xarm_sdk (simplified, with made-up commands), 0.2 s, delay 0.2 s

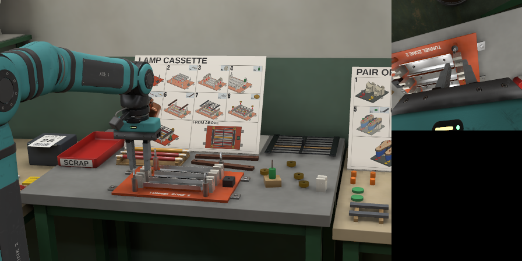R 579 103 66, 0 0 -100, -31 95 0, 28. Camera -598 -880 598, 79 54 -28, 55 -83 -4
arm.set_servo_cartesian([578.9, 103.3, 66.0, -179.8, 0.2, -162.2])
arm.set_gripper_position(218)

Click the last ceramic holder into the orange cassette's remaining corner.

arm.set_servo_cartesian([619.6, 23.6, 118.7, -179.8, 0.2, -163.4])
